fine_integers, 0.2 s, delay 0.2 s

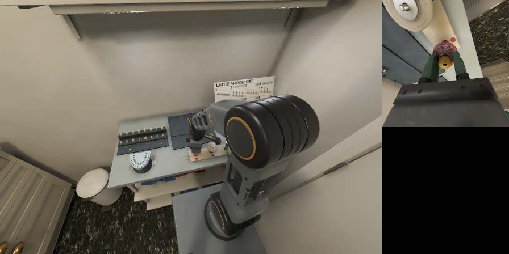R 364 32 98, 0 0 -100, -94 35 0, 34. Base. Camera 16 147 664, 65 -16 -75, -24 -97 0
36425,3208,9802,17922,-25780,55,3358,0,0,0

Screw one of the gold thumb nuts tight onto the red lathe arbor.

36419,3199,9804,27018,-16031,73,3358,-1,-2,1
